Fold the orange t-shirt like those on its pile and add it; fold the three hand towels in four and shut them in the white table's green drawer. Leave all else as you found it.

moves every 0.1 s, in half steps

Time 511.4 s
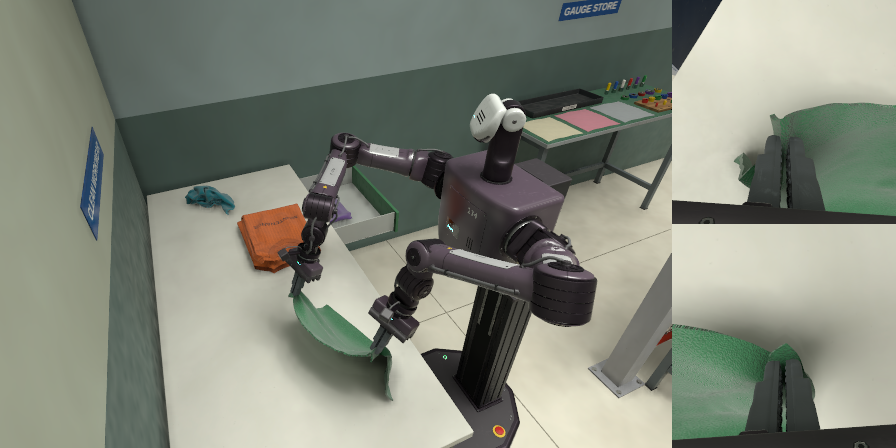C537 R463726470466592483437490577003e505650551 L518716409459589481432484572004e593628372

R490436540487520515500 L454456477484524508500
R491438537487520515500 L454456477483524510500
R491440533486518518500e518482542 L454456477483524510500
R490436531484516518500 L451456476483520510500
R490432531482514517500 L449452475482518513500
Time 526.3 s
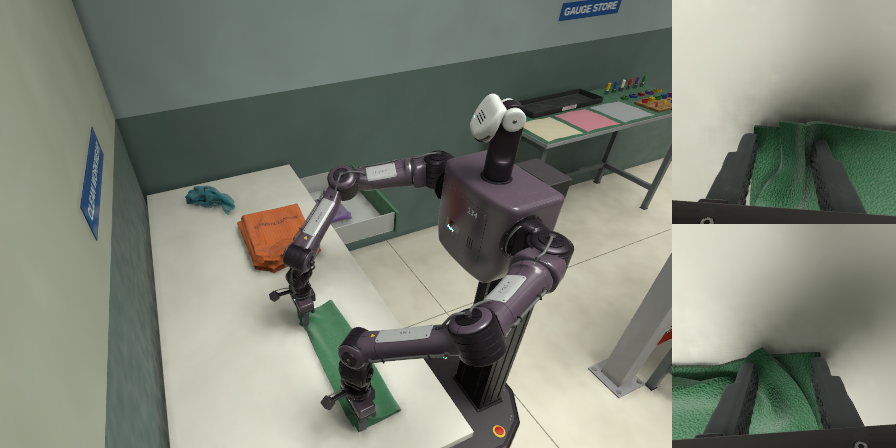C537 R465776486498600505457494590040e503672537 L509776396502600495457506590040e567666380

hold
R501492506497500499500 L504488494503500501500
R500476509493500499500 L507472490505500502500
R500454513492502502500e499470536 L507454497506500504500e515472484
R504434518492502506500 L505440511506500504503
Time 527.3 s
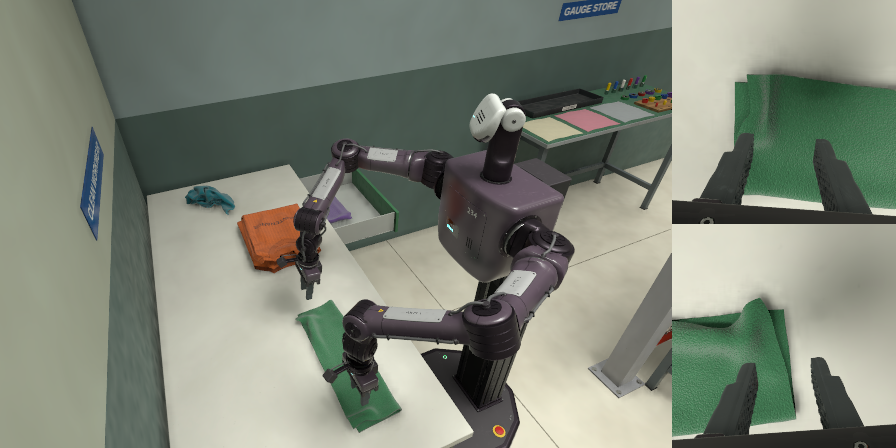C537 R469755495489599496460499592040e507659562 L510758404500600500457500590045e571656377

R528440531497502508500 L504458551
R525450526498502505500 L504466542
R517464518499502503500 L503476530
R509482509 L501486515
R504494503500500500500 L502496504
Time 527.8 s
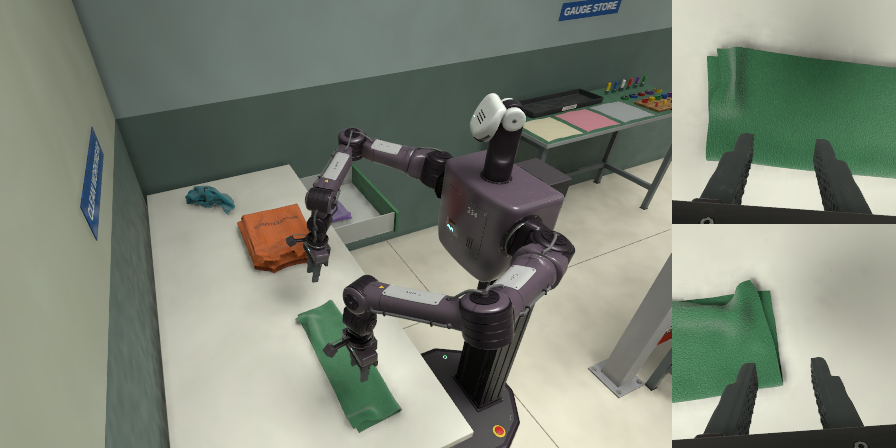C537 R475742502484599494462500592040e512655572 L510749416500600500457500590045e569653379

hold
hold
R504498498
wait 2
R504498498 L504500500
hold
L504498498
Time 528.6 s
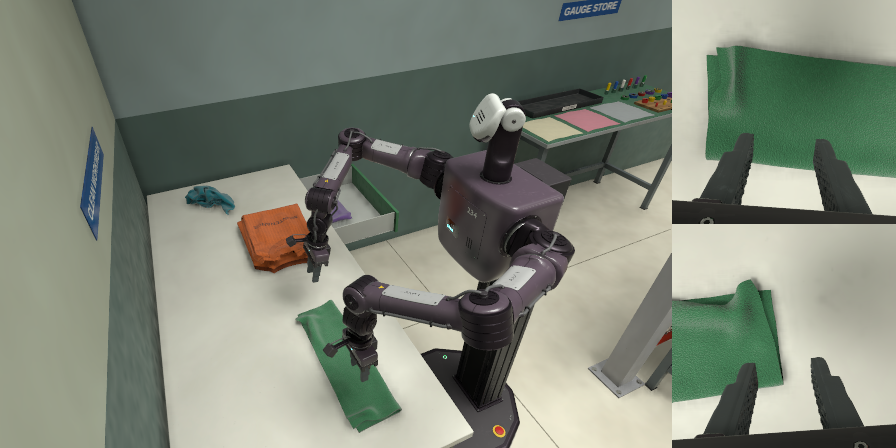C537 R475742502484599494462500592040e512655572 L510749416500600500457500590045e569653379

hold
hold
L497506512
L491512528
L485520543
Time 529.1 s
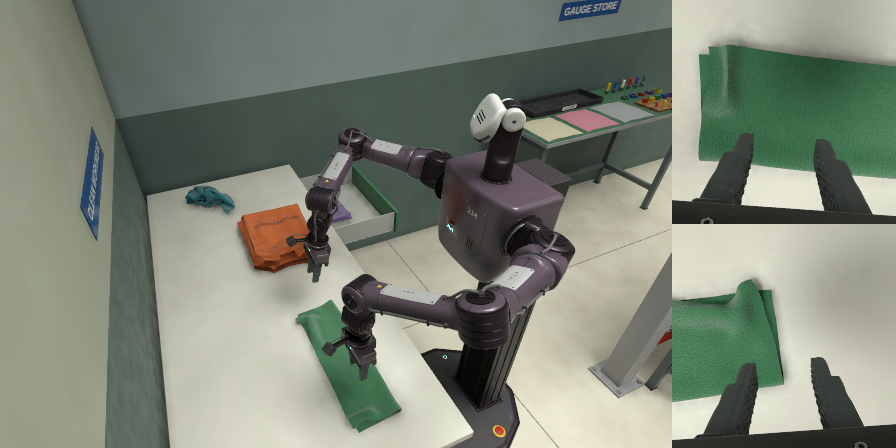C537 R475742501484599494462500592040e512655572 L509750419501600500457500590045e567654381

L481524553
L479528559e459518548
L479528559e461516549
L480530556
L481532553
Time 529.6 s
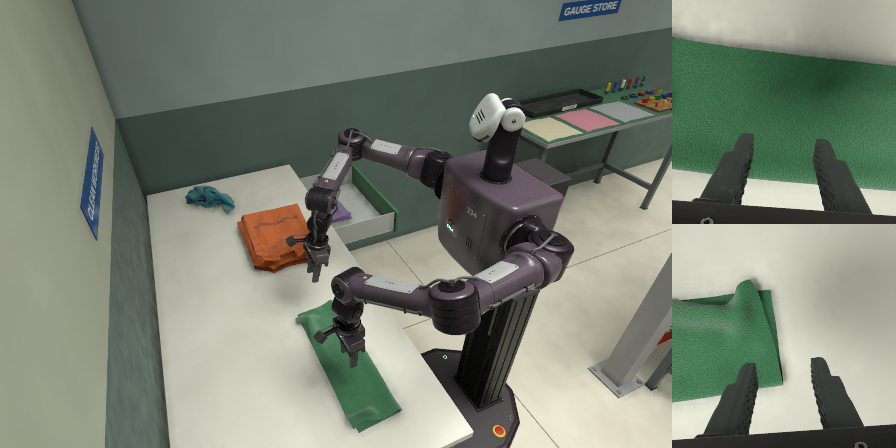C537 R475742502484599494462500592040e512655572 L503758434501600500457500590045e557659393

L481536549499500503500
L484542545
L486548540501502502500
L488552532
L495546518
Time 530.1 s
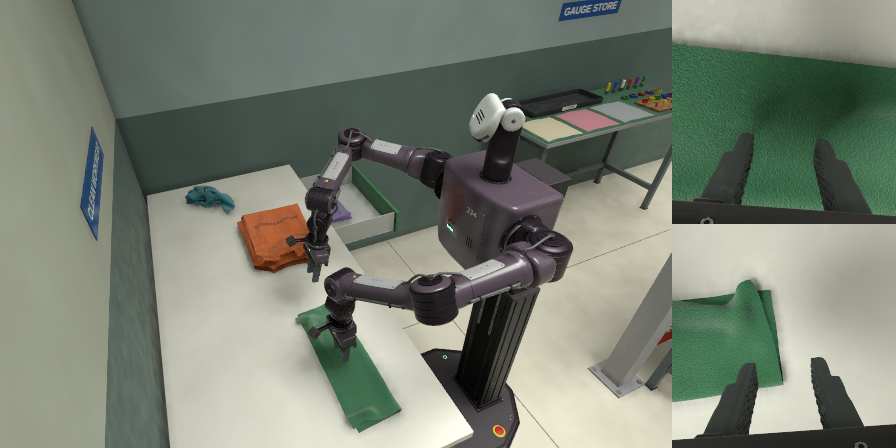C537 R475742502484599494462500592040e512655572 L498771446500600500458500591045e550668406

L502534504
L504518498
hold
hold
hold
hold
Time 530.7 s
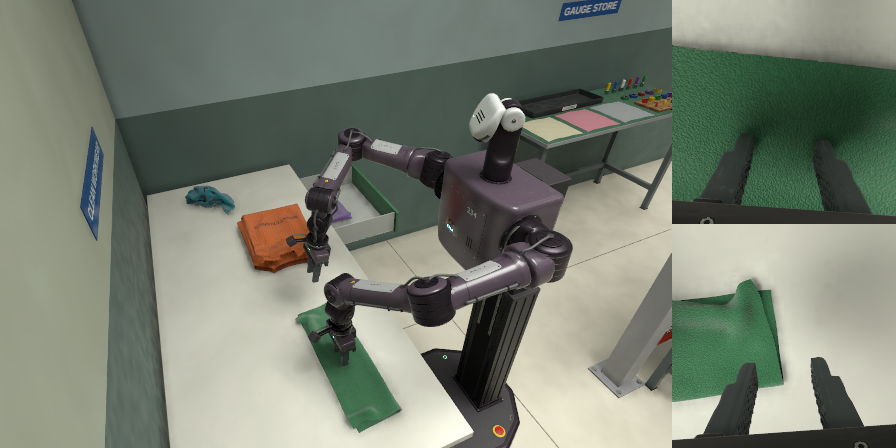C537 R475742502484599494462500592040e512655572 L498776447500600500458500591045e550671407

L502500499
L502502499
L504504498
L504504498
hold
L504504498
